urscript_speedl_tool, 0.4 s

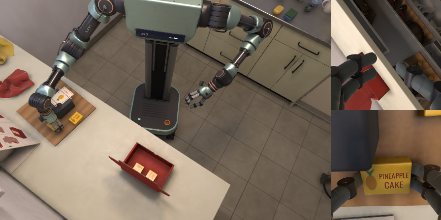R -514 1212 473, -6 99 -8, 80 0 -59, 58, tips 0 -37 145, 12 38 147, -12 38 146. L 226 1140 587, -67 64 -38, 71 70 -7, 25, tips 0 22 145, 12 -20 147, -12 -20 147. Base. Camera 1244, 7 90 43, 100 -8 0

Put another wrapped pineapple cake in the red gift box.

speedl(in_tool([-0.009, -0.001, -0.084, 0.00, 0.00, 0.00]), a=5) # right
rq_move(169) # right
set_thumb([0.000, 0.000, 0.000]) # right
set_index([0.000, 0.000, 0.000]) # right
set_middle([0.000, 0.000, 0.000]) # right
speedl(in_tool([0.000, 0.000, 0.000, 0.00, 0.00, 0.00]), a=5) # left
rq_move(206) # left
set_thumb([0.000, 0.000, 0.000]) # left
set_index([0.000, 0.000, 0.000]) # left
set_middle([0.000, 0.000, 0.000]) # left
set_base([0.000, 0.000, 0.000])
